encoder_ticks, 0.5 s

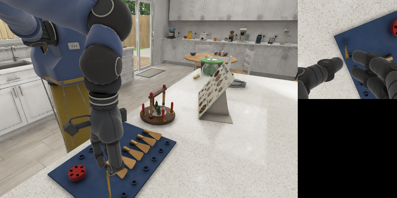R joints 113 25 -136 61 -72 36 -43, 973 -383 192, -5 -1 -100, -96 26 5, 13, tips 0 -19 176, 15 17 178, -15 17 178. Torso joints 778. Base. Camera 1274 -556 530, -62 67 -42, 73 68 0
3332,2333,504,2738,1233,2455,1560,13,0,-19,176,15,17,178,-15,17,178,778,0,0,2048

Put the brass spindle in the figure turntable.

3309,2339,513,2743,1251,2435,1571,14,0,-20,176,15,17,178,-15,17,178,778,0,0,2048
